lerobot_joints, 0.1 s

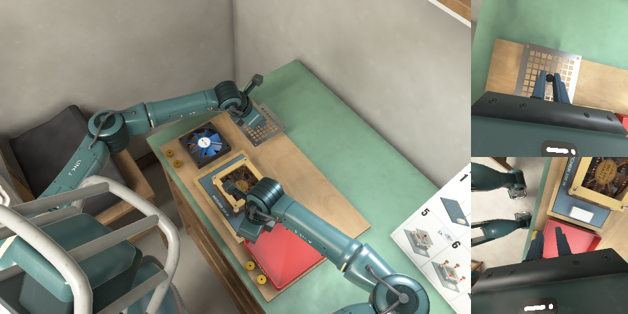R joints 101 39 -96 119 -80 77 -17, 370 -86 932, -2 16 -99, 99 11 0, 24. L joints 89 15 -91 56 -99 60 19, 689 63 915, 45 -21 -87, -42 -91 0, 15. Torso joints 334. Base. Camera 39 -272 1854, 45 30 -84, 51 -86 -3
{"right_j1.pos": 100.7, "right_j2.pos": 39.4, "right_j3.pos": -96.5, "right_j4.pos": 119.4, "right_j5.pos": -79.7, "right_j6.pos": 77.2, "right_j7.pos": -17.3, "right_grip.pos": 21, "left_j1.pos": 89.0, "left_j2.pos": 14.7, "left_j3.pos": -90.8, "left_j4.pos": 55.7, "left_j5.pos": -99.4, "left_j6.pos": 59.8, "left_j7.pos": 18.9, "left_grip.pos": 13, "t1.pos": 334.2, "forward.pos": 0.0, "left.pos": 0.0, "turn_left.pos": 0.0}

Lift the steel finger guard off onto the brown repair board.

{"right_j1.pos": 100.7, "right_j2.pos": 39.1, "right_j3.pos": -96.9, "right_j4.pos": 118.5, "right_j5.pos": -84.0, "right_j6.pos": 72.8, "right_j7.pos": 6.2, "right_grip.pos": 21, "left_j1.pos": 85.0, "left_j2.pos": 13.0, "left_j3.pos": -91.6, "left_j4.pos": 51.6, "left_j5.pos": -100.8, "left_j6.pos": 55.6, "left_j7.pos": 17.1, "left_grip.pos": 0, "t1.pos": 333.7, "forward.pos": -0.2, "left.pos": 0.0, "turn_left.pos": 0.0}
